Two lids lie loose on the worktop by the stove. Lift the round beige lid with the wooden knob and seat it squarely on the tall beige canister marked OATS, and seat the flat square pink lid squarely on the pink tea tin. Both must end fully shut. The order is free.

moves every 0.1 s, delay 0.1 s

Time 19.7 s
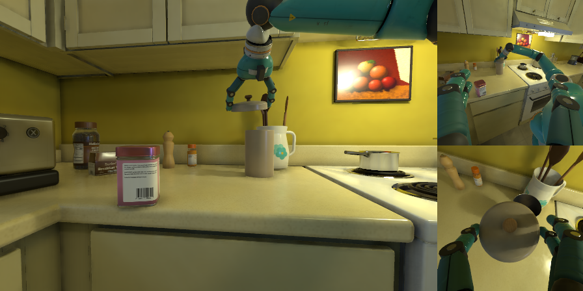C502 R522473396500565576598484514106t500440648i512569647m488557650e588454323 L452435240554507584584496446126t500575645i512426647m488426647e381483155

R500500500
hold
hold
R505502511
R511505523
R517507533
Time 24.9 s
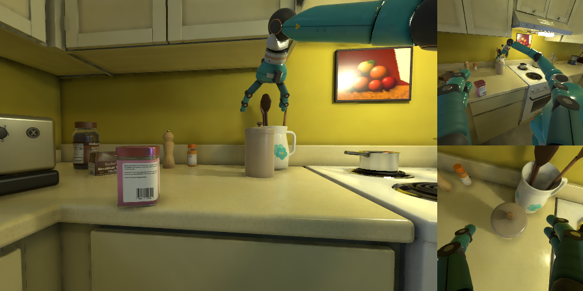C502 R537471411494576564599494516121t500431646i512569647m488568647e589454323 L452435240554507584584497446126t500575645i512426647m488426647e382482154

R503488473
R501492481
R501494487
R501497493
hold
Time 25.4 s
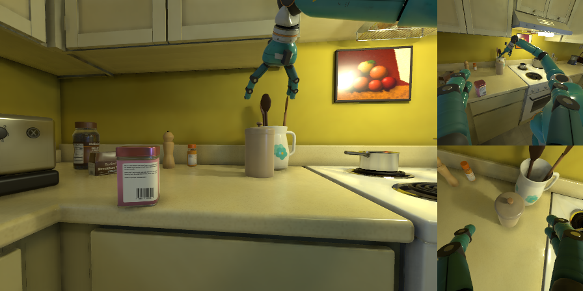C502 R538465399494576564599494516121t500431646i512569647m488569647e594452319 L452435240555507584584496446126t500575645i512426647m488426647e382482154

hold
hold
hold
hold
hold
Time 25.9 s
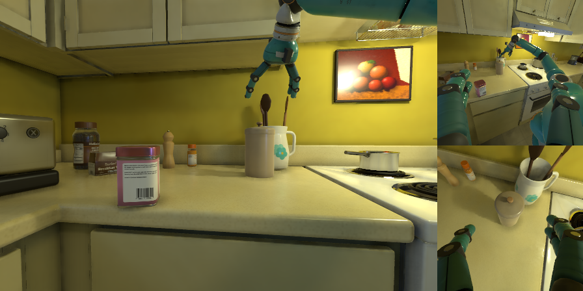C502 R538465399494577564599494516121t500431646i512569647m488569647e594452319 L452435240554507584584497446126t500575645i512426647m488426647e382482154

hold
hold
hold
hold
hold
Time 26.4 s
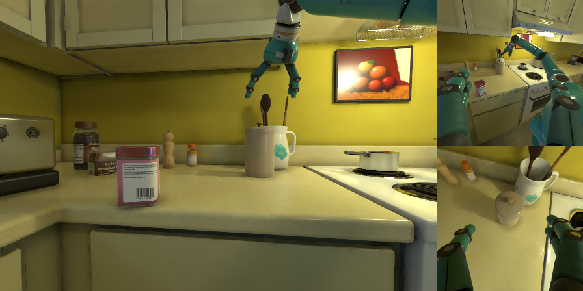C502 R538465399494577564599494516121t500431646i512569647m488569647e594452319 L452435240554507584584497446126t500575645i512426647m488426647e382482154

done
